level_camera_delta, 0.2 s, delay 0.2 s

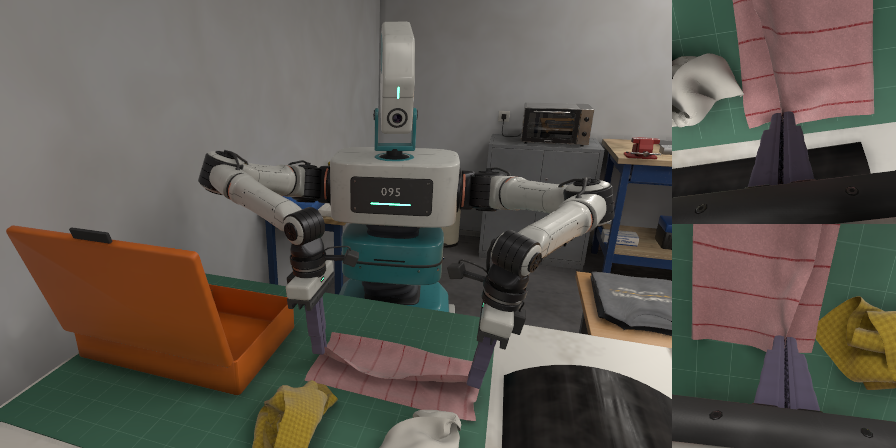R -42 572 844, 8 100 -2, -34 1 -94, 2. L 246 573 739, -15 99 6, 33 -1 94, 2. Base. Camera 629, 0 34 94, 100 1 0

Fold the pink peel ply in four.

R499503498500500500498 L499503498500500500498 B500500500
